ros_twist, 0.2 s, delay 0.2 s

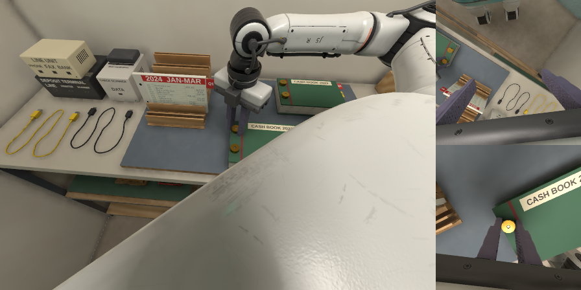R 358 -281 78, 0 0 -100, -97 -24 0, 25. L 368 63 457, 0 0 -100, 0 100 0, 128. Base. Head -37 56. Camera 127 -42 474, 45 -33 -83, -60 -80 0

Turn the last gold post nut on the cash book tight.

right_twist: {linear: {x: 0.000, y: 0.000, z: 0.000}, angular: {x: 0.00, y: 0.00, z: 0.00}}
right_gripper: {position: 0.042}
left_twist: {linear: {x: 0.000, y: 0.000, z: 0.000}, angular: {x: 0.00, y: 0.00, z: 0.00}}
left_gripper: {position: 0.128}
cmd_vel: {linear: {x: 0.000, y: 0.000}, angular: {z: 0.00}}
head: {pan: 0.00, tilt: 0.00}
